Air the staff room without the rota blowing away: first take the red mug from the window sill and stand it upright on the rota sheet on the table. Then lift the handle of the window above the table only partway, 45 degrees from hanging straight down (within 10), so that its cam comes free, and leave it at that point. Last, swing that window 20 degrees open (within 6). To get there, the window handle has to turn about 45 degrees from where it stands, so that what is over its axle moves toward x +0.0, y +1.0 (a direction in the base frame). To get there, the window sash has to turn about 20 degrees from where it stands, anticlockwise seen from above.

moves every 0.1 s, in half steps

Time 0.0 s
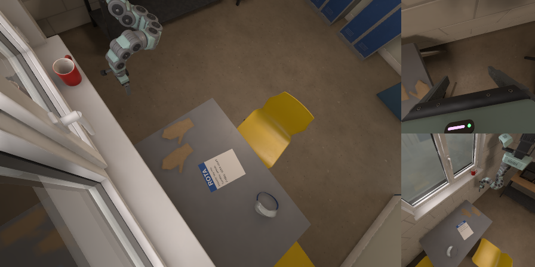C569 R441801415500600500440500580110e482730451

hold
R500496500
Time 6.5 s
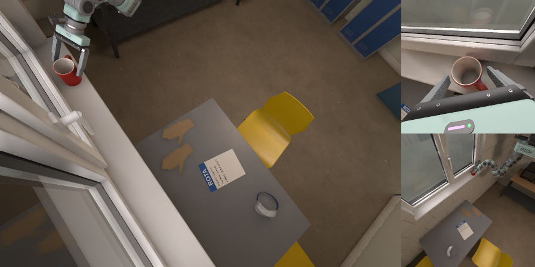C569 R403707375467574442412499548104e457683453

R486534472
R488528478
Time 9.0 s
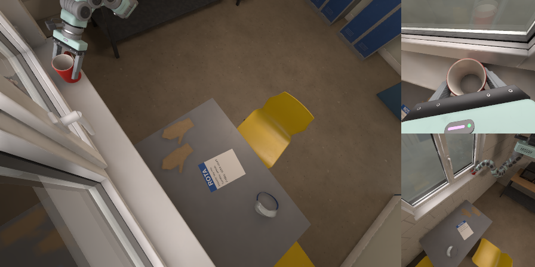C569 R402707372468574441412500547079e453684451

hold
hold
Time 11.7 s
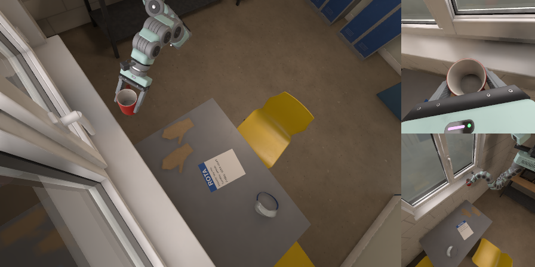C569 R469707337469574441412500547079e516683418

B470564500
B470565500
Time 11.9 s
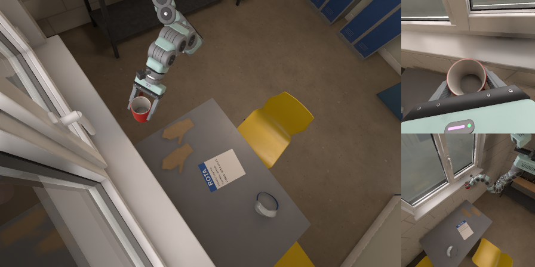C569 R483707330469574441412500547079e530683410

B469566501
B468567501
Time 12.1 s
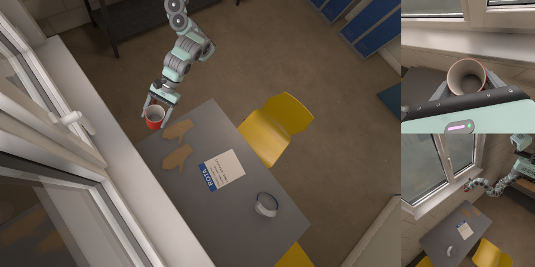C569 R497707322469574441412500547079e544683403

B468567501
B468567500
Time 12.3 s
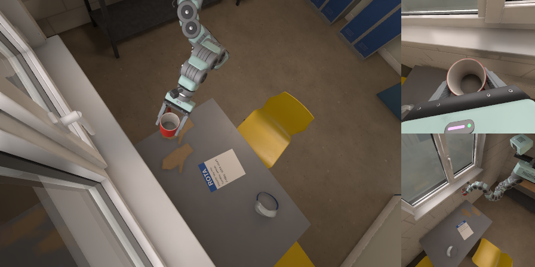C569 R512707315469574441412500547079e559683395

B468566500
B469566501
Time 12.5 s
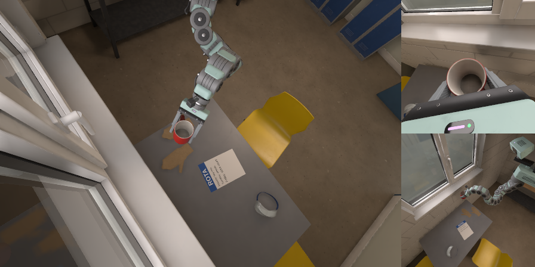C569 R526707307469574441412500547079e573683388

B469565501
B470564500
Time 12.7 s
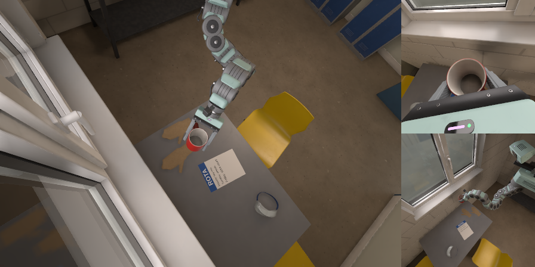C569 R541706300469574441412500547079e588683381

B471562500
B472561501
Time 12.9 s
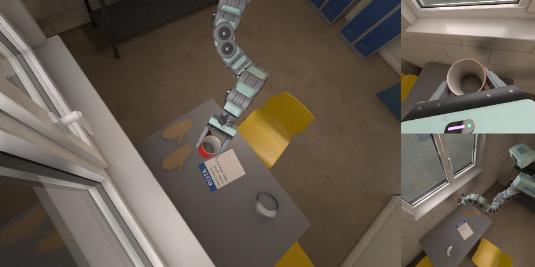C569 R551706295469574441412500547079e601683374

B472559501
B473556500
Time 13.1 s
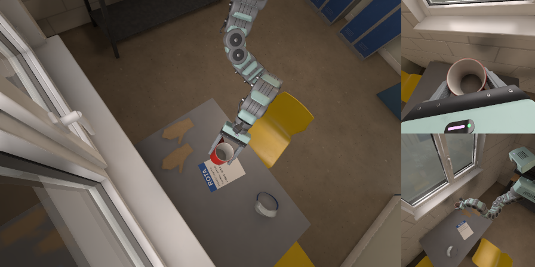C569 R567706286469574441411500547079e614683367

B475553500
B476550501
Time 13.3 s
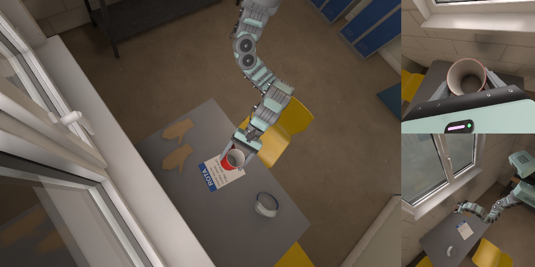C569 R578706281469574441411500547079e626683361

B478547501
B479543500
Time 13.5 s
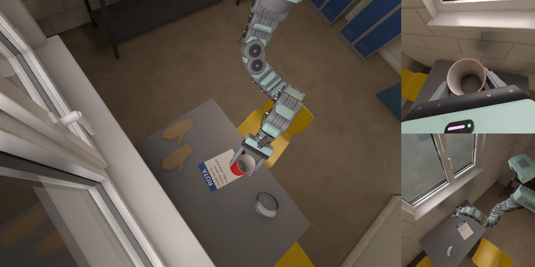C569 R588707275469574441411500546079e636683356

B481539500
B483536500
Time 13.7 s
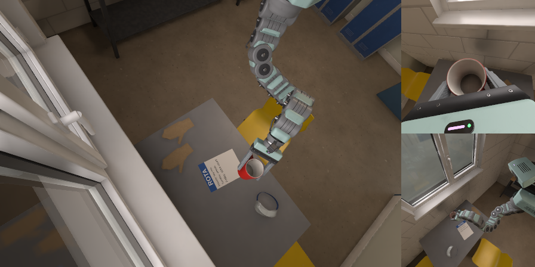C569 R595707272469574441411500546079e645683351

B485532500
B487528500
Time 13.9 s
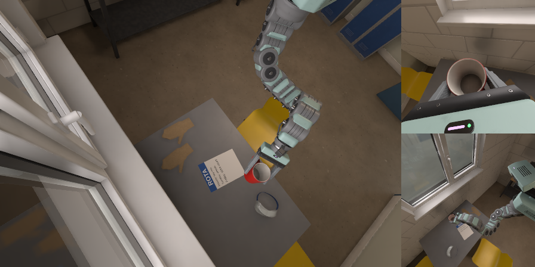C569 R603706268469574441411500546079e652683348

B489523501
B491519501
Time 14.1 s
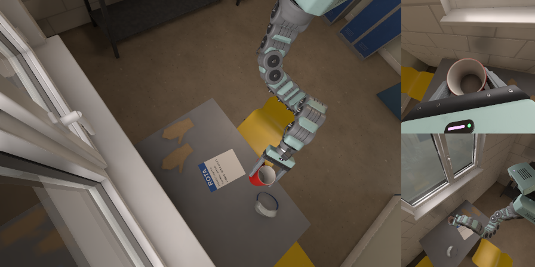C569 R608706265469574441411500546079e657683345

B493514500
B496510500
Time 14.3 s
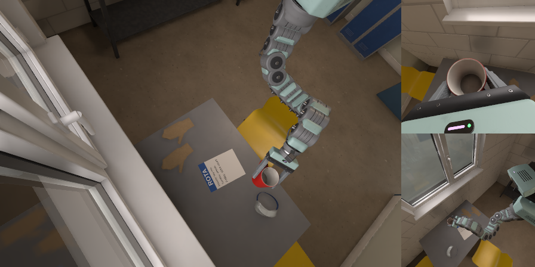C569 R611706264469574441411500546079e661683343

B498505500
hold
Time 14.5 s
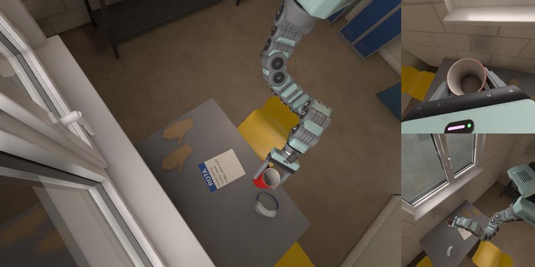C569 R612706263469574441411500546079e662683343

hold
hold
hold
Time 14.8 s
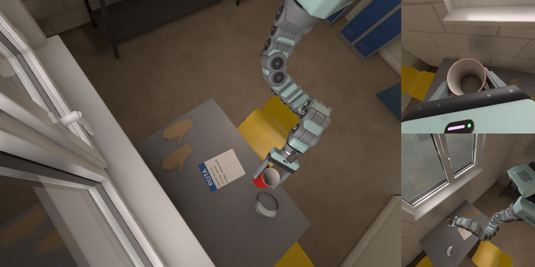C569 R612707264469574441411500546079e662683343

R500524506500498500500
R500554514500496500500
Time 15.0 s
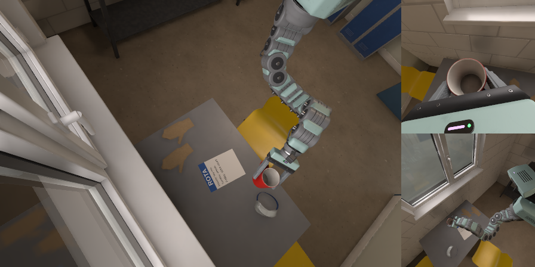C569 R611707264469574441411500546079e662684343

R502588522500494500500
R502604526500492500500
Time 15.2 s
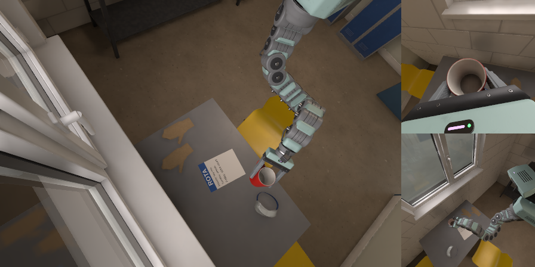C569 R612717266471574440410500544079e663690347

R501618532500492500500e501586552
R501624532500492502500e499590554
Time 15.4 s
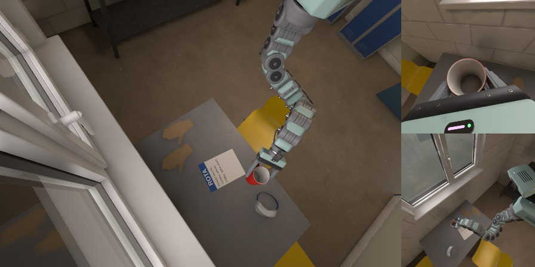C569 R612726268473574439409501541079e663698352

R503630534502490502500e491596556
R503628532500490500500e487590558
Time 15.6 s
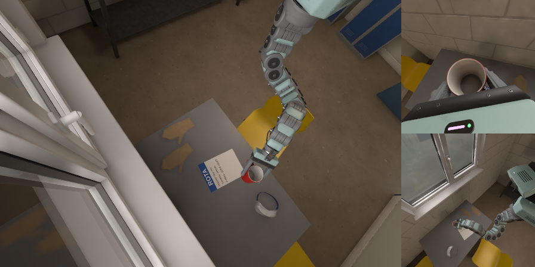C569 R612740271474574438408500539079e662708358

R501626534500490500500e487580560
R501626532500492500500
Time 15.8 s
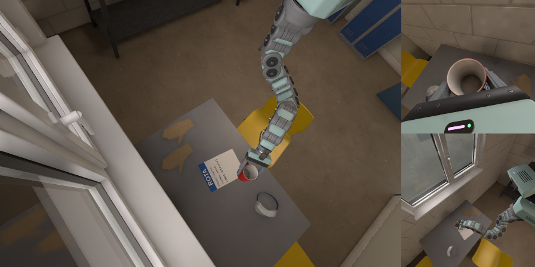C569 R612756275477574437406500534079e661717364

R501628534500490500500
R503628534500490500500
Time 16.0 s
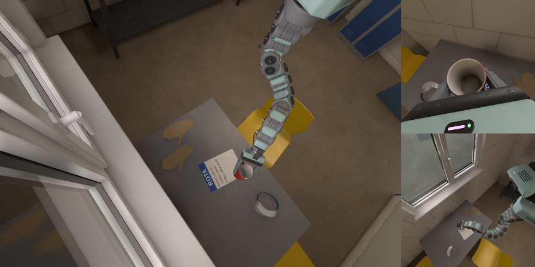C569 R612770278479574436405500531079e659724370

R501624534500490500500
R503626534500490500500
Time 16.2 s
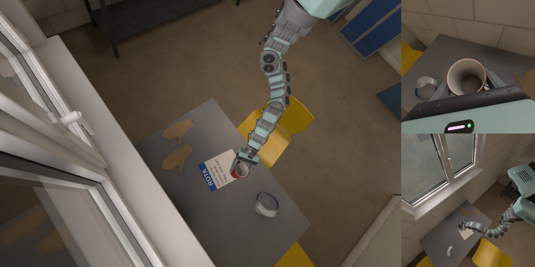C569 R612781281481574436404500529079e657731375

R501626534500490500500
R501626534500490500500
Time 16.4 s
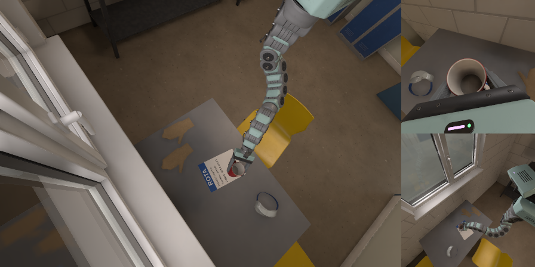C569 R613798285484574435403500524079e655739380

R501624532500490500500
R503626534500490500500
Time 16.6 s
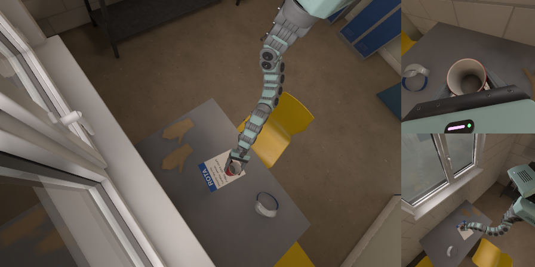C569 R613811288486574434402500521079e651746383

R501616534500492500500
R501604532500492498500
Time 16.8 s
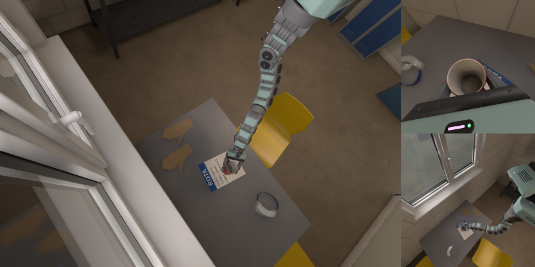C569 R613821290487574434402499518079e647753387

R502582526
R498558518502496500500
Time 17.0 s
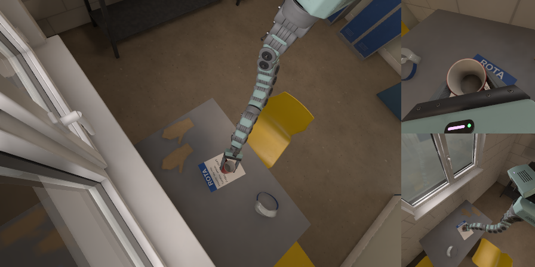C569 R613833294490574434401500516079e643758390

R500528508
hold
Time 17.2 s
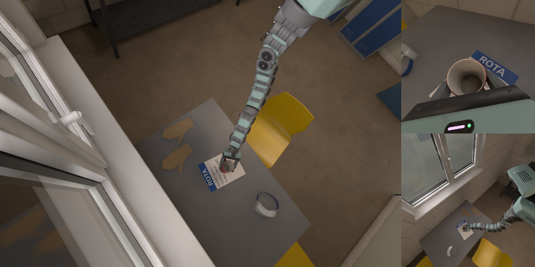C569 R613837295490574434401500515079e641759390

hold
hold
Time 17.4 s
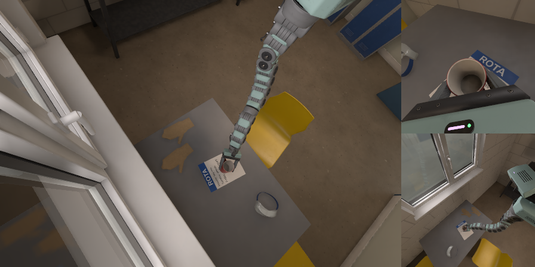C569 R613837295490574434401500514079e641759390

hold
R500500500
hold
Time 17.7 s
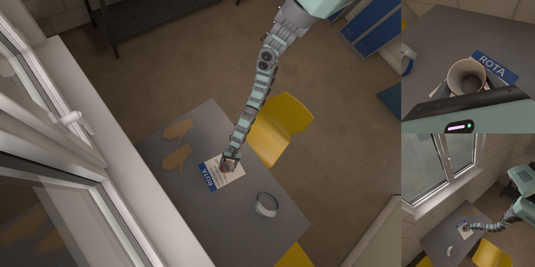C569 R613837295490574434401500514079e641759390

R498498502
hold
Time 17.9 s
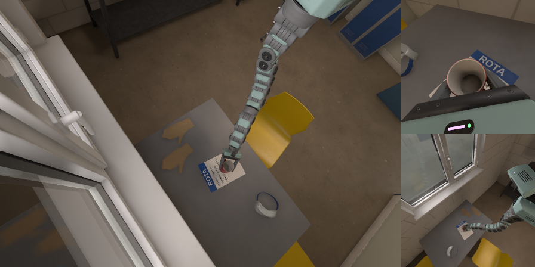C569 R613837295490575434401500514079e641759390

hold
hold
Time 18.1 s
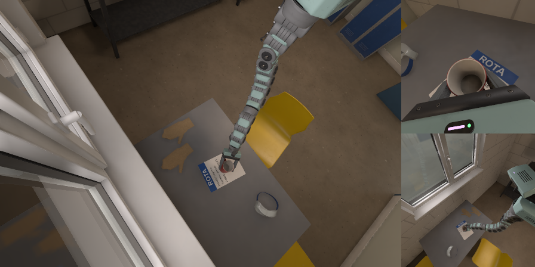C569 R613837295490574434401500514079e641759390

R500522498
R500544498
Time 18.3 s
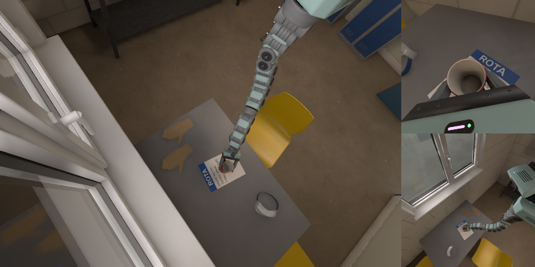C569 R613840295490574434401500514079e640760390

R500554502
R500552504
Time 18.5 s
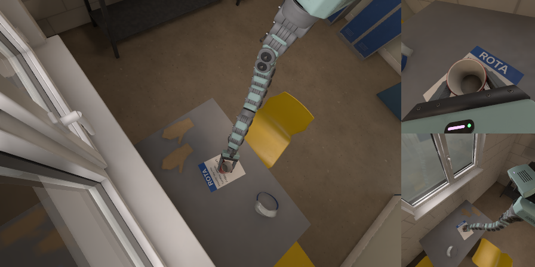C569 R613845295490574434401500514079e637761388

R500538502
R500524502
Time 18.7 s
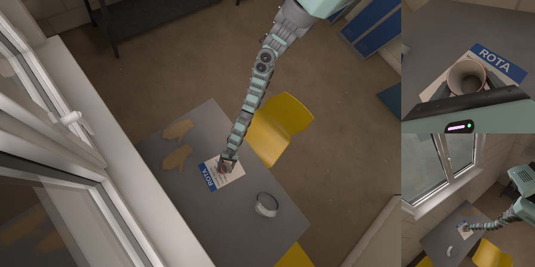C569 R613850294490574434401500515079e634762387

R500512504
hold
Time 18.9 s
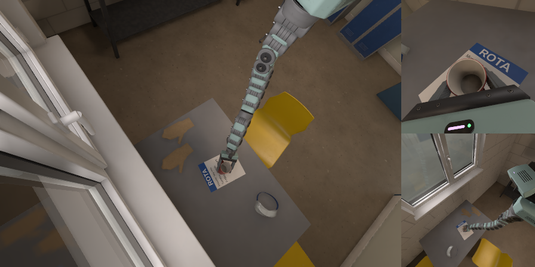C569 R613850295490574433401500514079e633763387

hold
R502508504502500500525
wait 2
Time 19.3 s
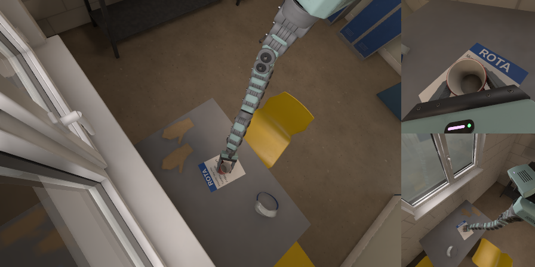C569 R613850294491574433401500514079e633763387

hold
hold
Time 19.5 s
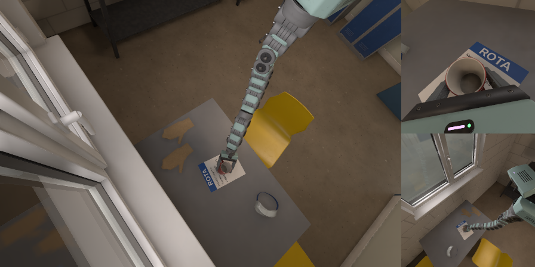C569 R613851295490574434401500514092e633763386

hold
hold
